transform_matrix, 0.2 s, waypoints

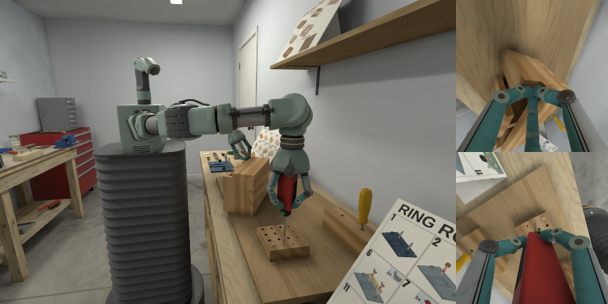R 482 -627 196, 1 -1 -100, -53 85 -1, 32, tips 0 -17 144, 27 8 143, -24 13 145. L 507 -107 185, 42 -32 -85, 87 43 26, 0, tips 0 9 146, 5 -3 144, -8 -3 146. Base. Camera 221 -1138 462, 18 96 -22, 98 -18 -1
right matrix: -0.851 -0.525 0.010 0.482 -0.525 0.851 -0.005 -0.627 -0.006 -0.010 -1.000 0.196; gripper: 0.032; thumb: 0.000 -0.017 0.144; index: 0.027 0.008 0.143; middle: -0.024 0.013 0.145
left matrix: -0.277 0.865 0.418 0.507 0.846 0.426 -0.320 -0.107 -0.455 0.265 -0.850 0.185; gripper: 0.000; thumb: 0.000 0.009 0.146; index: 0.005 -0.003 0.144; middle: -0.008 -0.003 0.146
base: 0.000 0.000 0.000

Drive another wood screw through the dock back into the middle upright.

right matrix: -0.851 -0.525 0.007 0.481 -0.525 0.851 -0.005 -0.627 -0.004 -0.008 -1.000 0.192; gripper: 0.018; thumb: 0.000 0.017 0.117; index: -0.014 -0.010 0.112; middle: 0.022 -0.013 0.102
left matrix: -0.279 0.866 0.416 0.506 0.848 0.426 -0.317 -0.107 -0.452 0.264 -0.852 0.183; thumb: 0.000 0.007 0.145; index: 0.005 -0.004 0.144; middle: -0.005 -0.001 0.144
